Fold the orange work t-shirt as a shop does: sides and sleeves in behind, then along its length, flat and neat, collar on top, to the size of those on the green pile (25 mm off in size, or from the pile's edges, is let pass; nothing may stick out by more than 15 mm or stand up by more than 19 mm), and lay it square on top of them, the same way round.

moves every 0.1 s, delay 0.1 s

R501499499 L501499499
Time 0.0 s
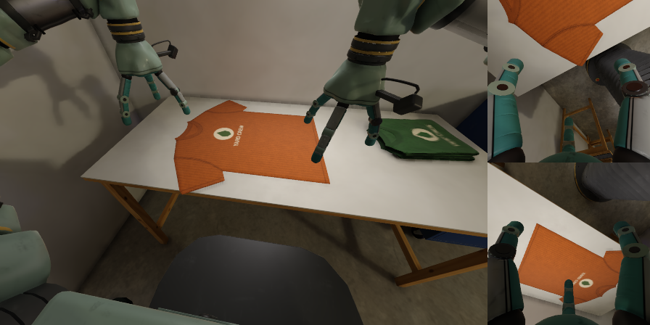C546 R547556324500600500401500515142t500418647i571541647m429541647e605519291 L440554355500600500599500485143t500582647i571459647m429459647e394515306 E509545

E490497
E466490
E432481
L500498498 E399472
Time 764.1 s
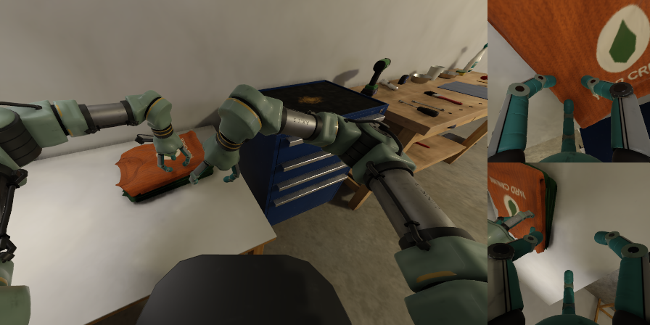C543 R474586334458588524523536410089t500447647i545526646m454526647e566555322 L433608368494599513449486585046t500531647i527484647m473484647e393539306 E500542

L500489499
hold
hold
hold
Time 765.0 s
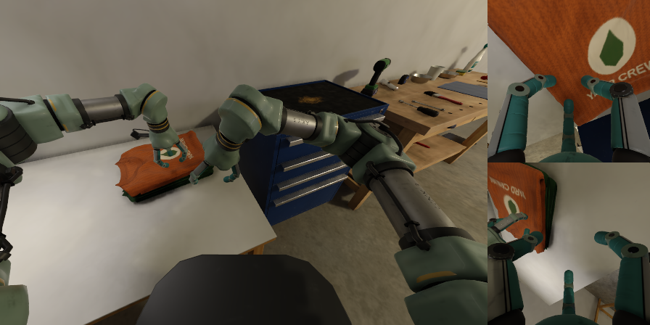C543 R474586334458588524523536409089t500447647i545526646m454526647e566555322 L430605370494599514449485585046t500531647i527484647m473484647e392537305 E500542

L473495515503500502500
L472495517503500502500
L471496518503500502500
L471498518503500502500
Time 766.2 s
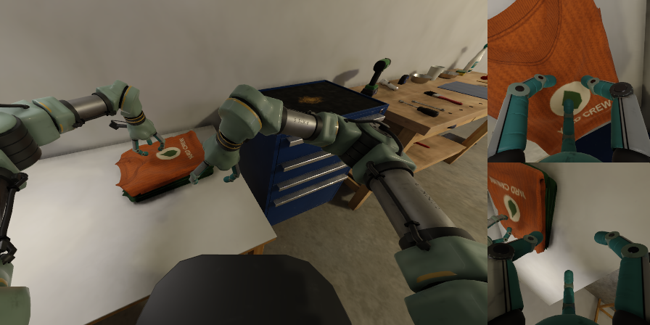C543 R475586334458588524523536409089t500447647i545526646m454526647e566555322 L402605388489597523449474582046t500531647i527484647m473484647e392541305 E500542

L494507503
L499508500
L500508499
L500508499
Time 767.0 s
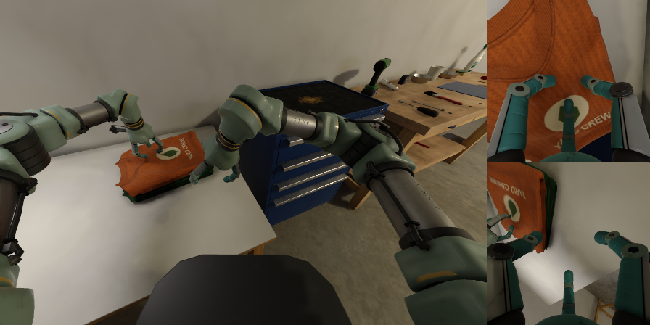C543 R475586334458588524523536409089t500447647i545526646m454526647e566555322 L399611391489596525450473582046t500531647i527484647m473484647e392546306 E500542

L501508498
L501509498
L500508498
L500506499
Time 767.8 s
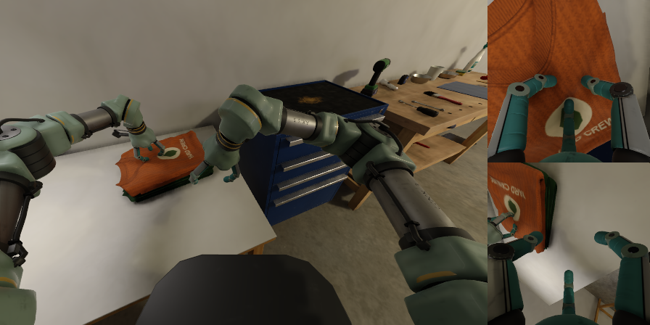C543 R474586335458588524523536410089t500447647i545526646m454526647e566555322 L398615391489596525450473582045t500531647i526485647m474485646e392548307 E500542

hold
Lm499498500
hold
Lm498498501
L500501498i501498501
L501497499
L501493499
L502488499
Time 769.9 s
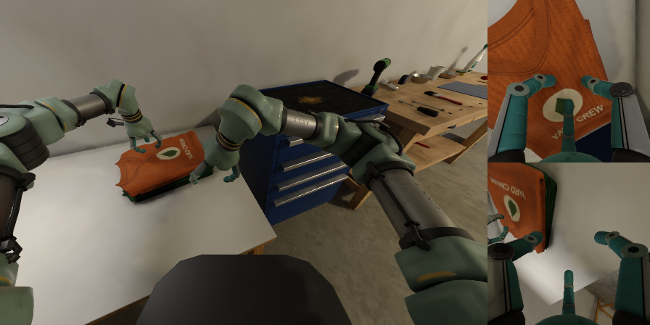C543 R475586334458588524523536409089t500447647i545526646m454526647e566555322 L399604392489596525450473582047t500531647i527484647m473484647e393542307 E500542

L512493510505500502500
L513493512505500503500
L514493514506500503500
L515494515506500503500t500499500i499501500
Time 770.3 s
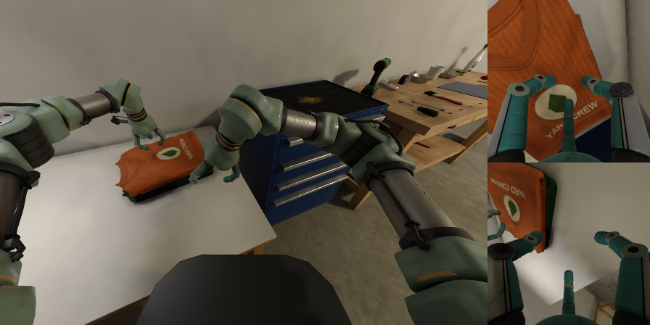C543 R475586334458588524523536409089t500447647i545526646m454526647e566555322 L402603395486594530450467581046t500531647i527484647m474485647e395542308 E500542

L515494516507500503500
L516494517507501503500
L516495517508501504500
L517495518508500504500
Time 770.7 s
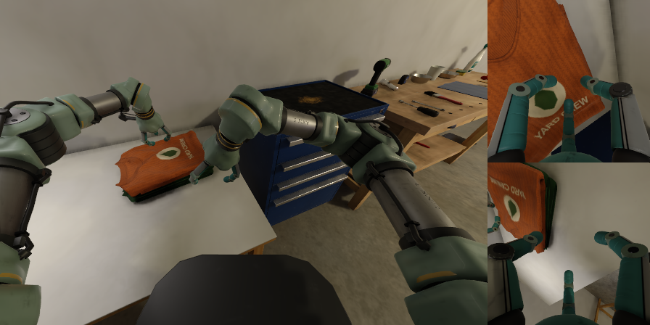C543 R475586334458588524523536409089t500447647i545526646m454526647e566555322 L407601401483592537452460578044t500530647i526485647m474485647e399542310 E500542

L518496518508500504500
L518496519508500504500
L518497519508500504500
L517498519508500504500t500499500i499500500m501501500
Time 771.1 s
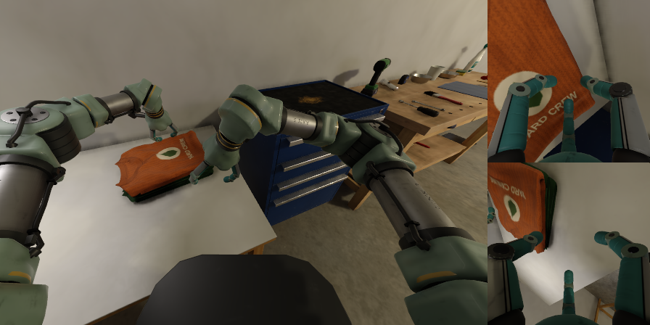C543 R474586334458588524523536409089t500447647i545526646m454526647e566555322 L412600408479587545454451574044t500530647i526485647m474485647e404543313 E500542

L517500519508500504500
L516501519508500503500
L516501519508500503500
L516502518507500503500i500501500
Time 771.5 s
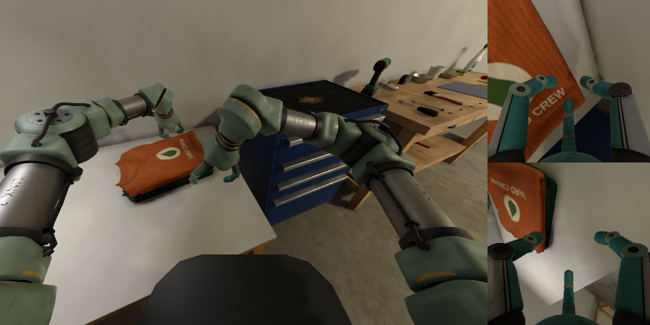C543 R474586334458588524523536409089t500447647i545526646m454526647e566555322 L417601415476582552456443569042t500529647i525485647m475486647e410545316 E500542

L515503517507500504500
L515504516507500503500
L514504515506501503500
L512505514506500503500t500499500i499500500m501500500
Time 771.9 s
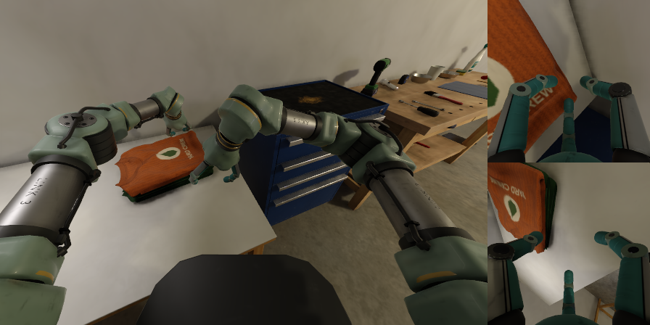C543 R474586334458588524523536409089t500447647i545526646m454526647e566555322 L421602422473577558458436565042t500529647i525486647m475486647e418548319 E500542

L511504513506500503500
L510504511505500502500
L507505507
L505506503502500501500
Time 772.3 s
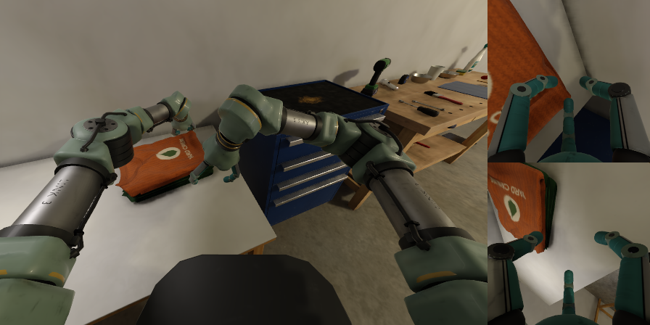C543 R474586334458588524523536409089t500447647i545526646m454526647e566555322 L425604427471573562460432561041t500528647i524486647m476486647e425552321 E500542

L503509500
L502509499
L501509498
L501509498
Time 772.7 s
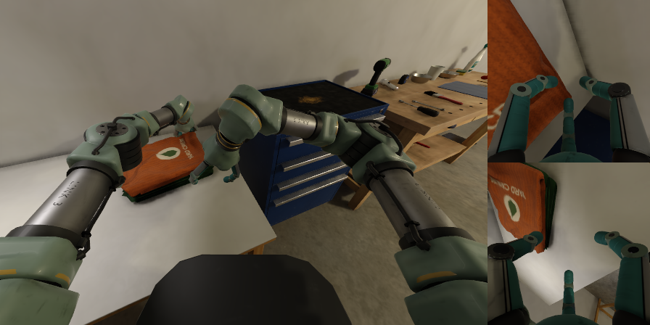C543 R474586334458588524523536410089t500447647i545526646m454526647e566555322 L426607428471572563461431560040t500528647i524486647m476486647e428555322 E500542

L501509498
L502509498
L502508499
L502508498
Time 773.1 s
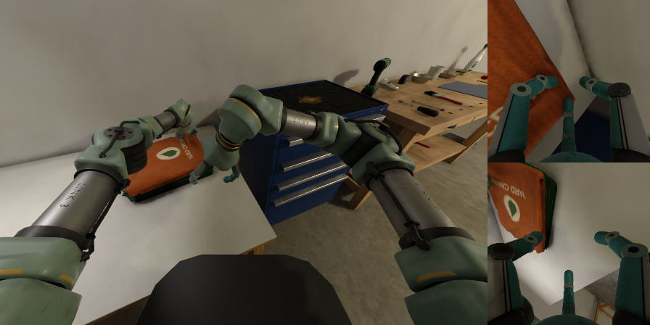C543 R474586334458588524523536409089t500447647i545526646m454526647e566555322 L426611429471572563461431560040t500528647i524486647m476486647e430558322 E500542

L501509498
L502509498
L501506497
hold
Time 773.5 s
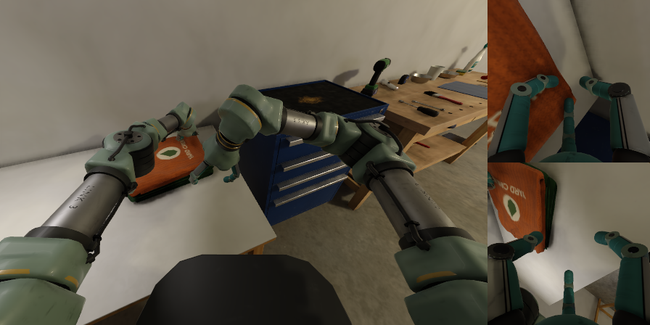C543 R474586334458588524523536410089t500447647i545526646m454526647e566555322 L426614430471572563461431560040t500528647i524488647m476487647e433561323 E500542

hold
Li500497500
Li500496500
Li500495501m499498500
Li500495501
Li500494501m499497500
hold
Li500494501
Li500494501m500497501
Li500493502
Lm500497501
hold
Li500493501m499497501
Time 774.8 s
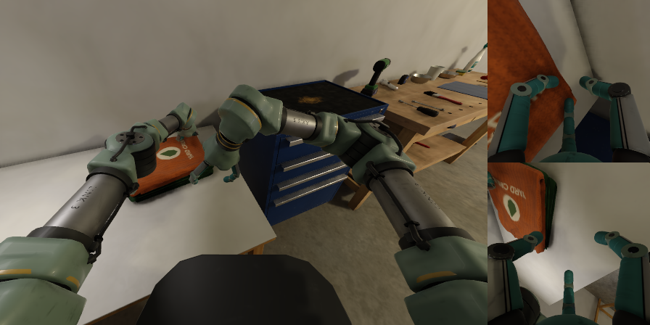C543 R474586335458588524523536410089t500447647i545526646m454526647e566555322 L426614430470572563461431560040t500528647i524487647m476486646e434561323 E500542

hold
Li501493501
hold
L501500496i501492501
L501496496m500497500
L501492495
L501488494
L501485493
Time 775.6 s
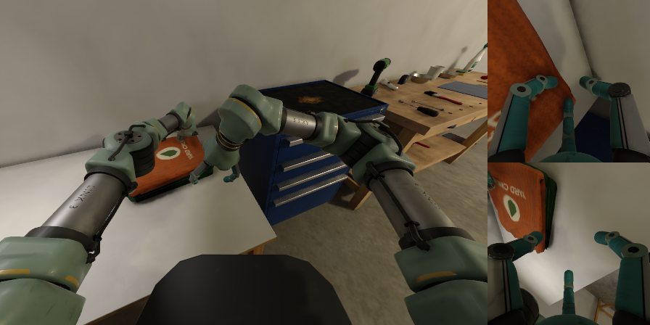C543 R474586334458588524523536409089t500447647i545526646m454526647e566555322 L426613430470572563461431561041t500528647i524485647m476485647e433560323 E500542

L501483493i501497500
L501483493i501500500m500501500
L500483493i500505499m500502500
L500483494i500506499
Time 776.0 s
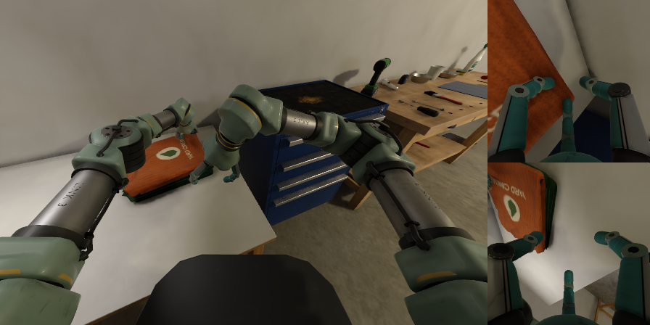C543 R474586334458588524523536410089t500447647i545526646m454526647e566555322 L426609428471572563461431560044t500528647i525480647m476484647e429556322 E500542

L500483494
L500485495m500501500
hold
hold
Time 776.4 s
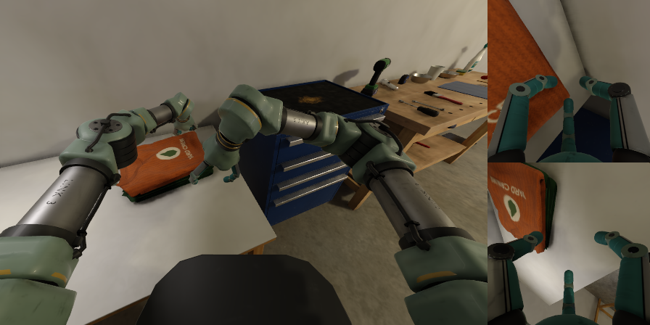C543 R474586334458588524523536410089t500447647i545526646m454526647e566555322 L426604427471572563461431560041t500528647i525486646m476485647e426552321 E500542

hold
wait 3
L501497496
hold
hold
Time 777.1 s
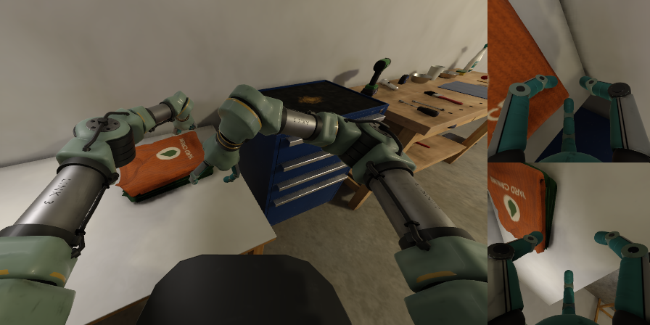C543 R474586334458588524523536409089t500447647i545526646m454526647e566555322 L426603427471572563461431560041t500528647i525486646m475486647e426552321 E500542

hold
hold
L499496491t500501500
L498494485499500499500m499500500
L496492479
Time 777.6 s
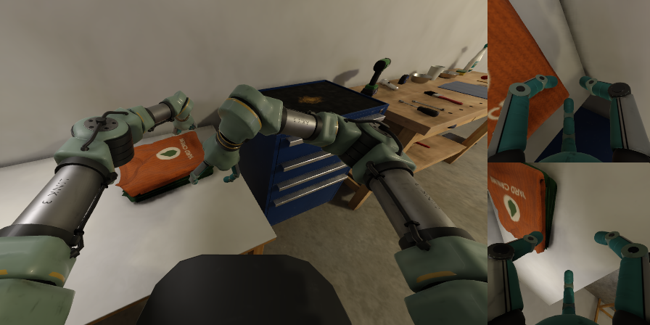C543 R474586334458588524523536409089t500447647i545526646m454526647e566555322 L426603426471572563461431560041t500528647i525486646m475486647e424551321 E500542

L496492476t500501500i501499500m499499500
L495492475499500499500t500501500
L495492474498500499500t500502500m499499500
L495492473t500501500
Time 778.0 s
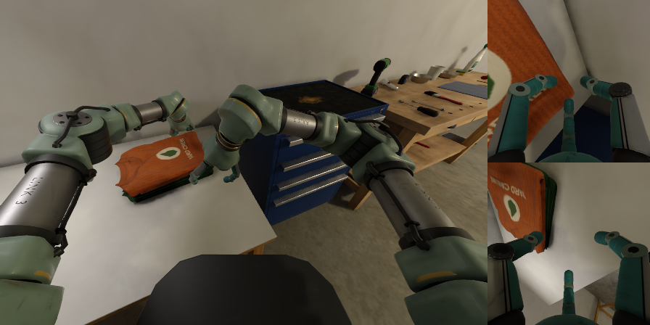C543 R474586334458588524523536410089t500447647i545526646m454526647e566555322 L425601420471573563460432561043t500529647i525485646m475485647e415547318 E500542

L495492471498500500500t500501500i501499500m499499500
L495493470498500500500e478487488
L496493469498500499500t500501500i502499500m499499500e480487489
L496493469498500499500i501500500
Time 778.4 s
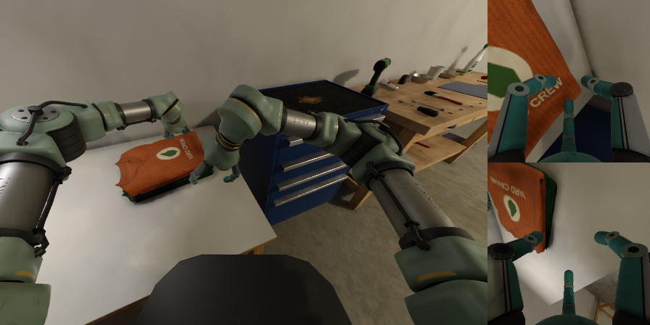C543 R474586334458588524523536409089t500447647i545526646m454526647e566555322 L423599411472574561460433562046t500531647i526484646m474485647e406542314 E500542

L496493468498500499500t500501500i501500500m499500500
L495494467497500499500t500501500m499500500
L496494466t500502500i501499500m498499500
L497495466497500499500m499499500
